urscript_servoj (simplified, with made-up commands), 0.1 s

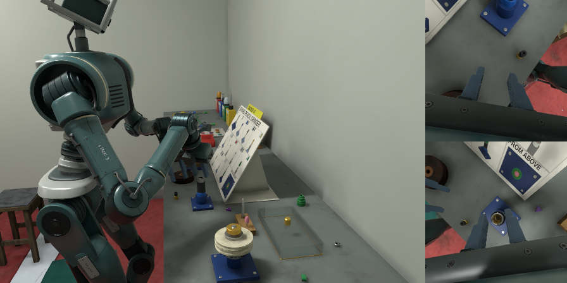R joints 28 28 -45 125 -135 92 2, 374 -47 918, 21 39 -90, 87 -50 -1, 30. L joints 7 42 -47 135 -147 73 2, 296 80 854, 25 -44 -86, -87 -50 0, 41. Torso joints 441. Base. Camera 356 -1069 1320, 6 96 -28, 100 -7 -3
right: servoj([0.4883, 0.4868, -0.7894, 2.1777, -2.3619, 1.6128, 0.0429])
right: rq_move(186)
left: servoj([0.1249, 0.7330, -0.8201, 2.3505, -2.5653, 1.2798, 0.0292])
left: rq_move(161)
set_torso([0.441])
set_base([0.000, 0.000, 0.0000])

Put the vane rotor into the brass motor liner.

right: servoj([0.4955, 0.5243, -0.7444, 2.2043, -2.3201, 1.6318, 0.0549])
right: rq_move(196)
left: servoj([0.1253, 0.7322, -0.8205, 2.3501, -2.5656, 1.2806, 0.0293])
